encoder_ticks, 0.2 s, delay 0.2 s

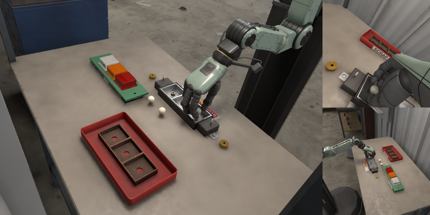R joints 13 -14 121 -2 -70 3, 469 -72 46, 0 0 -100, 97 -26 0, 28, tips 19 32 149, 31 79 150, 9 80 150, -13 49 78. Torso joints 761. Base. Camera 1070 214 597, -61 -44 -65, -65 75 10
2190,1883,3430,2030,1250,2077,28,19,32,149,31,79,150,9,80,150,-13,49,78,761,0,0,2048

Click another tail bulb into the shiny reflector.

2244,1948,3429,2063,1187,2025,28,19,32,149,31,79,150,9,80,150,-13,48,80,761,0,0,2048
